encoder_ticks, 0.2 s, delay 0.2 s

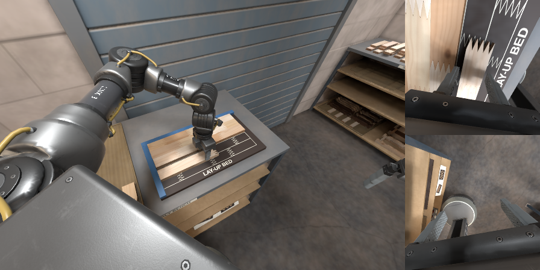R joints 119 42 -122 108 -73 17 152, 505 -331 230, 0 0 -100, 0 -100 0, 110. L joints 90 32 -110 106 -70 -6 -50, 485 232 59, 0 0 -100, -54 -84 0, 54. Torso joints 803. Base. Head 29 49. Camera 119 37 646, 58 32 -75, 48 -88 0
3404,2527,665,3276,1218,2240,3782,110,3068,2414,795,3256,1247,1980,1483,54,803,0,0,2048,2376,2600

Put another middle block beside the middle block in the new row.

3404,2526,665,3276,1218,2240,3783,110,3095,2575,779,3405,1242,1937,1570,58,803,0,0,2048,2375,2600
